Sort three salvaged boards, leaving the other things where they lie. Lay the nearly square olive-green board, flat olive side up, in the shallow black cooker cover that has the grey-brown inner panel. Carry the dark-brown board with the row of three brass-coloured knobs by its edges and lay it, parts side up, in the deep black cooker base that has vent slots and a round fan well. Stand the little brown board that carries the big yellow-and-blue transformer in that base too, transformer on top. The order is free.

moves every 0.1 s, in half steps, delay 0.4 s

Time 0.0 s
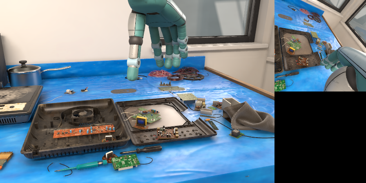C518 R507526376500600500552500585114t518487647i525624648m505625649r485625645l467623622e602457336

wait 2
Ri501500500r500488501l500497501
Ri502500500m502500500r500451492l502474508
Ri503500500r502430465l507437495
Rm502500500r503440437l509428462
Rr503472444l505455445
Rm501500500l502487455
Rl500502484
Ri500499500r500500498l501500494
R504502508t500503501i500494501m500496500
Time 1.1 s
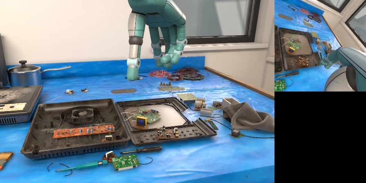C518 R507526376500600500552500585114t518487647i528624648m507625649r487553610l473559617e602457336

R510508523500498500500t500505501i500493501m500495500
R518516548500496500500t500504501m500495500
R527524571500494500500t500505500i500498500m500495500l500500499
R539534598500490500500t500504501m500498500r500500499
R548540622502486501500t500512502i500495501m500495500r500501497l500501497
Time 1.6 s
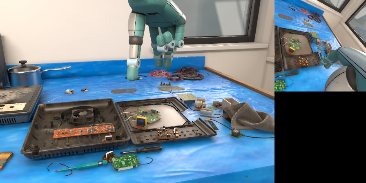C518 R507526376500600500552500585114t518488647i528622649m508624649r488548579l475546572e602457336

R554546639503484500500t499500500i500501500m500499500r500501500l501500500
R556548646503480500500t500505500i500498500m500497500r500500499l501500499
R558552648503478500500t500495498i500502499m500501500r500500502l500500501
R560550649503476500500t501500500m500499500r500500501
R560552649503476500500t500496499m500501500r500500501l500500501
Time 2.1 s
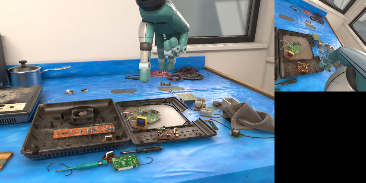C518 R513532392500600499547501588102t518496649i528615650m507617649r488548578l474547570e606457336

R560550652504476501500
R558550650504476501500
R560550649504474501500
R560552649503474500500
R560552652503474500500
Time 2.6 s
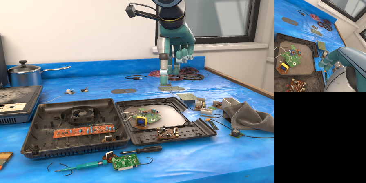C518 R525542423501600499532501595101t518497648i528616649m507615649r488548578l474547571e608458337

R560552652503474500500
R558552650503474503500
R556550643504476501500
R552550635504480501500
R549548624504482501500
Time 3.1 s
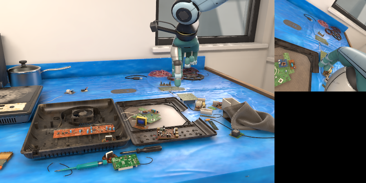C518 R538553455501600499514501599103t518495648i528616649m507616649r488548579l474547571e602459345

R545550616503484500500
R543552612503486500500
R543556609503486500500
R541554605502488501500
R539552598502490501500
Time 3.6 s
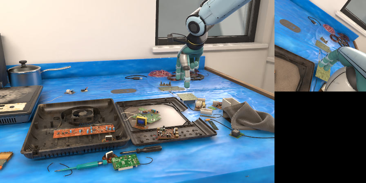C518 R549564485500600499497501600103t518495648i528616649m507616649r488548579l474547571e596463365

R531542582502492501500
R525534561
R515520538503496500500
hold
R502504507
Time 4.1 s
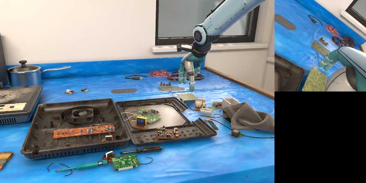C518 R558575508500600499486501599103t518495648i528616649m507616649r488548579l474547571e595470385

hold
hold
hold
R500510500
R502522501
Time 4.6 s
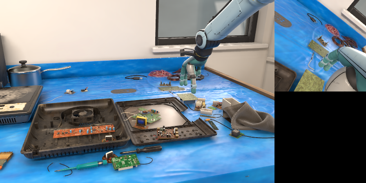C518 R561580516500600500483500599103t518495648i528616649m507616649r488548579l474547571e595474393

R500540503
R502546504
R502544501
R502534501
R500528500
R500522500
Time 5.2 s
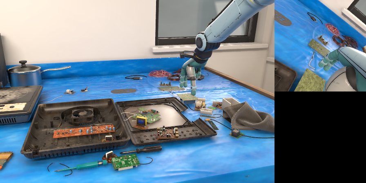C518 R561583517500600500484500599103t518495648i528616649m507616649r488548579l474547571e595475394

R500514500
hold
hold
Rt500503500i500498500m500498500
Rt500506500i500495500m500495500
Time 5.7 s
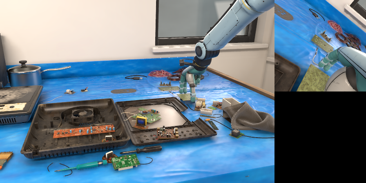C518 R561591517500600500484500599103t518495648i528616649m507616649r488548579l474547571e594477398

Rt500506500i500495500
Rt500506500i500495500m500495500
Rt500506500i500495500m500495500
Rt500506500i500495500m500495500
Rt500502500i500499500m500499500
Rt500506501i500498501m500498500r500500499l500500499
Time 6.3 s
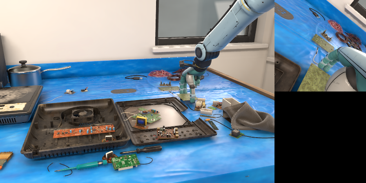C518 R562592517500600500484500599093t518501648i528611649m507611649r488548579l474547571e594477398

Rt500511501i500496501m500497500r500500496l501500497
Rt500513501i500494501m500495500
Rr500500496l501501497
R500490500r500500497l501501497
R500478497r500500497l501501497
R500460500r500501497l500501497
R500452500r500501497l500500497
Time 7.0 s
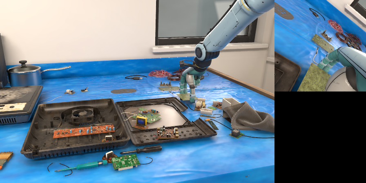C518 R562591517500600500484500599087t518504648i528609650m507609649r488548575l475547568e594477398

R500454500
R500464500t501511500i499494500r500501497l500501497
R500476500
hold
Rr499501498l500501499
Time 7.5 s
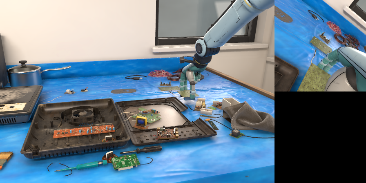C518 R561586517500600500484500599087t518504648i528609650m507609649r488548571l475548564e594476396

hold
hold
R493494487
R487488471
R476480444500498500500
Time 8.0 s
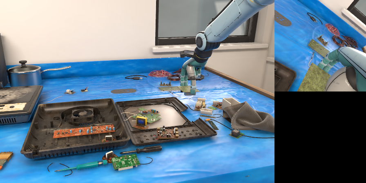C518 R562582517500600500484500599087t518504648i528609649m507609649r488550567l474550561e595474394

R468476425
R457478401500496500500
R450484384500496500500
R443492367497494500500
R440496358497494500500
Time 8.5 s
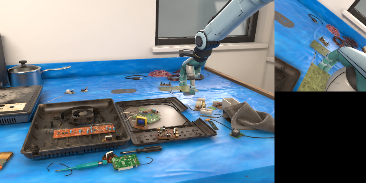C518 R559580511500600500483500599087t518504648i528609649m507609649r488550567l474550561e595473390

R438498357497494500500e507468408
R440502364500494500500
R448510383
R459522405497496500500
R474544440497498500500
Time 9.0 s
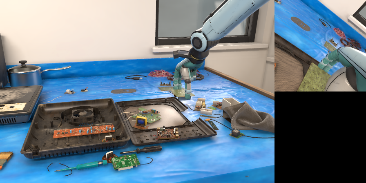C518 R548577485500600500480500598087t518504648i528609649m507609649r488550567l474550561e595466372

R487556469
R494558488
R498546496
R498534499
R500526500t500508501i500495501m500496500r500501500
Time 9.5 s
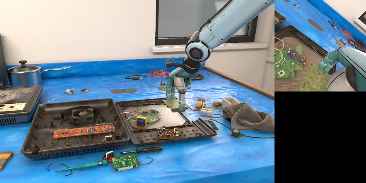C518 R538581464500600501477499597087t518504648i528609649m507609649r488550567l474550561e596462358

Rt500503500i500498500m500499500
R500506500t500499500i500501500m500501500r500499500
Rr500499500
Ri500501500m500501500
Rt500499500i500501500m500501500
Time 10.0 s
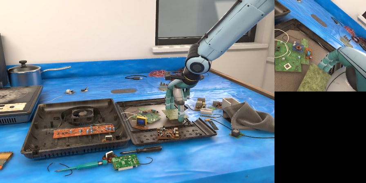C518 R538590463500600500477500597087t518504648i528609649m507609649r488550567l474550561e594465362

Rt500497500i500503500m500503500
Rt500493500i500505500m500505500r500499502l501498502
Rt500495500r500499505l500499504
Ri500502500m500502500r500499504l501498507
Rr500499507l501498506
Rl500500504
Rr500500505l500500502
Rl500500502
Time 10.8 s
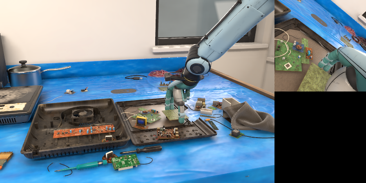C518 R538591463500600500477500597100t518497648i528615649m508615649r488549569l474548562e593466362

Rr500500502l501499502
Rr500500502
Rr500500501
R500492500
R500476500
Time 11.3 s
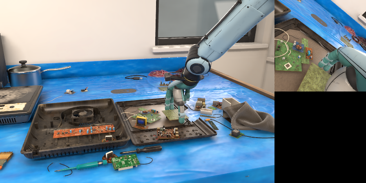C518 R538591463500600500477500597101t518496648i528615649m508615649r488548577l474547570e593466362

R498458493500494500500t500504500i500497500m500497500
R494444482500480500500t500507500i500493500m500493500
R490440471500468500500t500510500i500490500m500490500
R489456466500464500500t500505500i500495500m500495500
R488476464500464500500t500504500i500495500m500495500
R489494466500464500500t500503500i500499500m500498500
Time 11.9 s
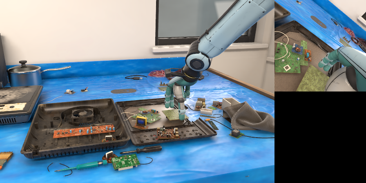C518 R538586463500600500475500597097t518499648i528613649m508614649r488548578l475547571e594464360

R489500466499464502500t500507500i500497500m500496499r500501497l500500498
R491500467499462502500t500501500i500499500m500499500r500500501l500500501
R489500466499460502500r500500501l500500501
R488500464500456500500
R486502463500454500500e513518484
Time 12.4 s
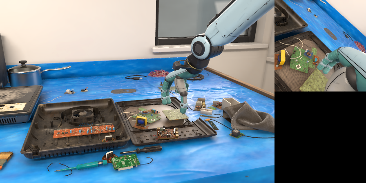C518 R535579456500600501451500587080t518507648i528605649m507605649r488548578l475547571e599460354

R484500456499448502500e513524484
R482502446500434503500
R479504434500422503500
R475510426500416503500
R475514426499426502500
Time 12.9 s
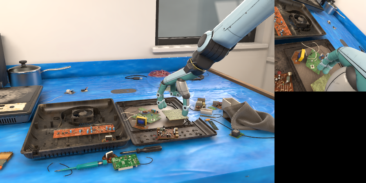C518 R533580448501600501427500568078t518508648i528604649m507604649r488548579l475547571e601460352

R481518438499444502500
R486514457499464502500
R493510477
R498504490497492500500
hold
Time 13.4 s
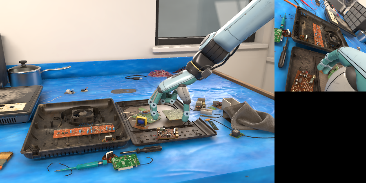C518 R528581434499600501402499521078t518508648i528604649m507604649r488548579l475547571e602465351

hold
R500500500
R500502500
R500510500
R500522500
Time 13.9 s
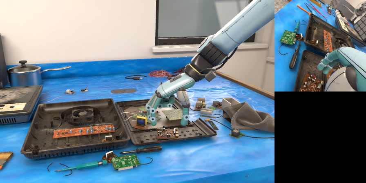C518 R527583430499600500400499509078t518508648i528604649m507604649r488548579l475547571e601466352

R500538500
R501548498
R501544498
R501536498
R500526500
R500522500
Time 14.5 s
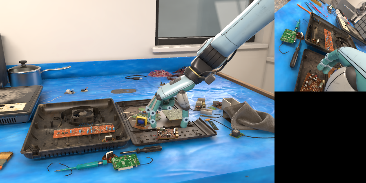C518 R527586430499600500400499509078t518508648i528604649m507604649r488548579l475547571e600466353

R498514499
hold
Rt499503500i500497500m500497500
Rt499505500i500495500m500495500
hold
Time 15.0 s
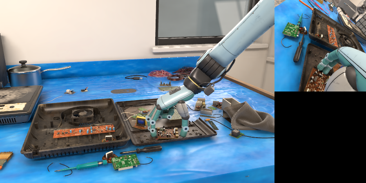C518 R527594430499600500400499509078t518508648i528604649m507604649r488548579l475547571e598468357

Ri500495500m500495500
Rt500505500i500495500m500495500
Rt500506500i500495500m500495500
Rt500501500i500495500m500495500
Rt500503500i500499500m500499500
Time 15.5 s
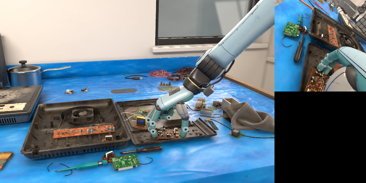C518 R527594430499600500400499509075t518508648i528600649m507601649r488548579l475547571e598468357

Rt500507500i500498500m500498500r500500498l500500498
Rt500509501r500500496l501500497
R501502498t500509500i500497500m500497500
R501490498r500500496l501501497
R500476500r500500497l501501497
R500456500
R500448500i500496499m500496499r500500497l500500497
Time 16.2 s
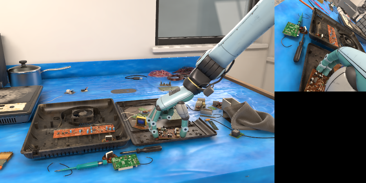C518 R527594430499600500400499509070t518508648i528596649m507597649r488548577l475547569e598468357

R500452500
R500466500r500501497l500500497
R500482500
hold
Rt501508500r499502499l500501499
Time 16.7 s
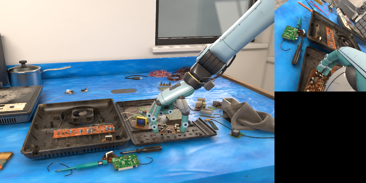C518 R527588430499600500400499509069t518510648i528596649m507598649r489548572l475548565e600467354

hold
hold
R487492497500498500500
R471482494
R445468492500494500500
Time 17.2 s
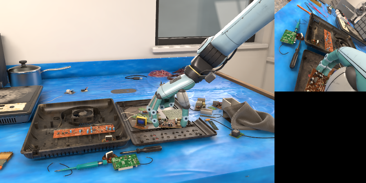C518 R527584430499600500400499509069t518510648i528596649m508597649r488550569l475548562e601466352

R422460488500492500500
R397464484500488500500
R378474479500486500500
R360486476500482500500
R348492475500480503500
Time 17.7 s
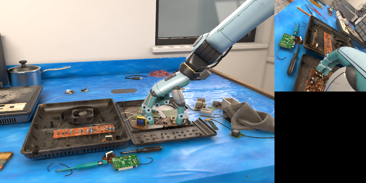C518 R521581429499600500400499507069t518510648i528596649m508597649r488550569l474549562e600466352

R339498473500478503500
R339500473500478503500
R345500472500480503500
R358504475499484502500
R386518479
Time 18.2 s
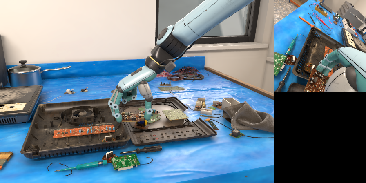C518 R493576424500600500400500495069t518510648i529596649m508597649r488550569l474549562e590467358

R413534486499494502500
R449552492
R475564495
R493560499500500503500
R500546500
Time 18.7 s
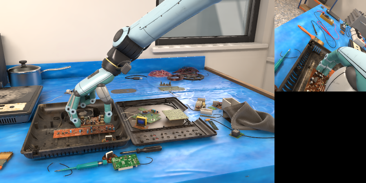C518 R463578419500600500401500483069t518510648i529596649m508597649r488550569l474549562e571473367

R502534501
R500526500t500506500i499497500m500497499
Rt500502500i500499500m500499500
R501508498t500499500i500501500m500501500
hold
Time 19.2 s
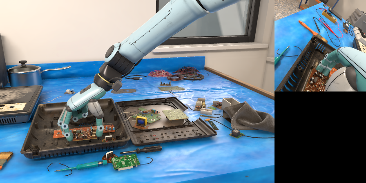C518 R458589418499600500402499482069t518510648i529596649m508597649r488550569l474549562e563478371

Rt500499500i500501500m500501500
Rt500499500i500501500m500501500
R500500500t500497500i500507500m500506500r500498503l500499502
Rt500496500i500508500m500507500r500497504l500499504
Rt500497500i500507500r501497505
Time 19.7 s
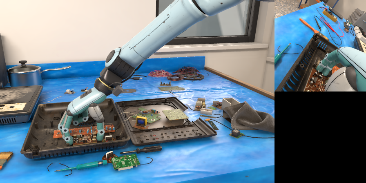C518 R459592418499600500402499482071t518508648i528597649m508598649r488550569l474549562e563479372

Rr500498504l501498504
Rr500500502l501498504
Rr500500502
Rt499497500r500500502
Rr500500502l500501502
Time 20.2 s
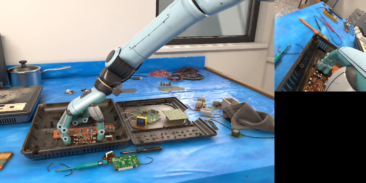C518 R458592418499600500402499482081t518506648i528605649m508605649r488547573l474547566e563479372

Rr500501502
Rt499496499
Rr500501502
R500492500
R500476500t500496500
R502450501500504500500t500496500
R505424504500510500500t501501500
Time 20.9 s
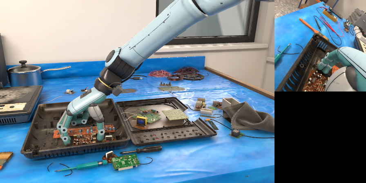C518 R458592418499600500402499482081t518506648i528606649m508605649r488547578l474546571e563479372

R518416512500528500500t501506500i500495500m500496500
R538424526500552500500t500510500i500492500m500493500
R556450535500570500500t500511500i500489500m500490500
R563474540500578500500t500512500i500489500m500489500
R558492539501576498500t500512500i500489500m500489500e539462467
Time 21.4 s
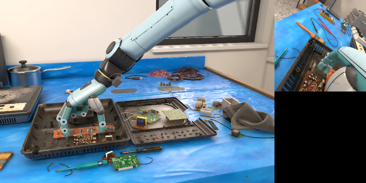C518 R459583419499600500401499486084t518503648i528605649m508605649r488548579l474546571e565477370

R549500535501568498500t500510500i500489500m500489500
R541500528501558498500t500509500i500494500m500494500
R537502525501554498500t500508500i500496500m500495500
R534502522501552498500t500499500i500499500m500499500r500500499
R532502521501550498500t500502500i499496500m500496499r500500497l501500498
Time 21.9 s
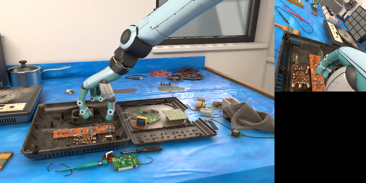C518 R470575426499600499406499535051t518520648i528589649m508590649r488548579l474546571e576469361

R531500522503550500500t500500501i500498500m500498500r499500500l501500500
R535502526501556498500t500500501i500501500m500499500r500500501l500500501e510514485
R542502531501566498500t500505499i500499500m500498500r500501500l500501500
R549502535503576497500t500503499i500499500m500499500r500500501l500500501
R554502538503582497500t500505499m500499500r500500499l500500499
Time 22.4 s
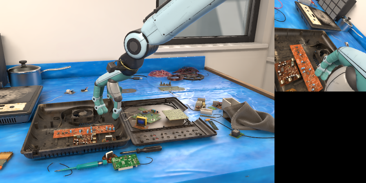C518 R478575431499600499427500569038t518527648i528582649m508583649r488548577l475546570e580465358

R557502541503586497500t500499500m500501500r500500501l500499501
R560502544501588498500
R566506546501586498500
R570512547501582498500
R566516546500572497500
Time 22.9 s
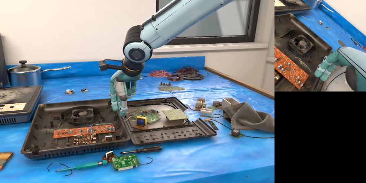C518 R488576438499600500471500596032t518531647i528581649m507581649r488548578l474547570e581468355

R555518537500556497500
R538516526500536497500
hold
hold
hold
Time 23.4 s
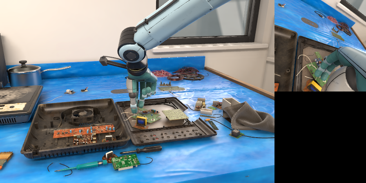C518 R501577448499600500529500596034t518529648i528581649m508582649r488548579l474546571e576471359

R500502500t500501500
hold
hold
R500510500500502500500
R500522500
R500538500500504500500
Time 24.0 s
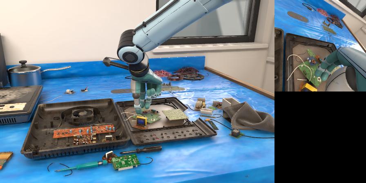C518 R505579450500600500540500592034t518530648i528581649m508582649r488548579l474546571e574472362

R500546500
R500544500
R501536498
R501528498
R500522500
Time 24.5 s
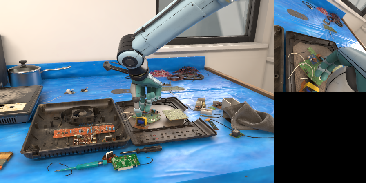C518 R505583450500600500541500591034t518530648i528581649m508582649r488548579l474546571e573473363

R498514499
hold
hold
R500500500m500499500
Rt500503500i500496500m500496500
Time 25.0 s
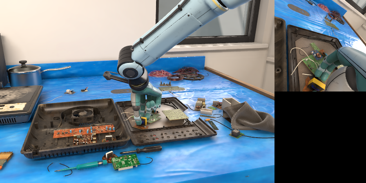C518 R505590450500600500542500591034t518530648i528581649m508582649r488548579l474546571e570476365

hold
Rt500503500i500496500m500496500
Rt500503500i500496500m500496500
Ri500496500m500496500
Rt500503500i500496500m500496500
Rt500503500i500496500m500496500
Ri500496500m500495500
